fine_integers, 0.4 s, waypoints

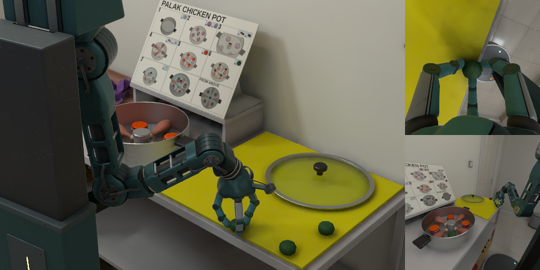R 254 -296 29, -1 -8 -100, -92 40 -2, 36, tips 0 -26 152, 23 13 152, -22 13 152. Base. Camera -947 -932 978, 76 47 -46, 53 -85 1
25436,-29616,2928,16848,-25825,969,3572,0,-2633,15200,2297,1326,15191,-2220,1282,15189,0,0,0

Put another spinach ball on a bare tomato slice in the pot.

26808,-27786,6768,16849,-25825,967,2041,0,-2377,15185,1885,1119,15033,-1746,997,15013,-1,1,0
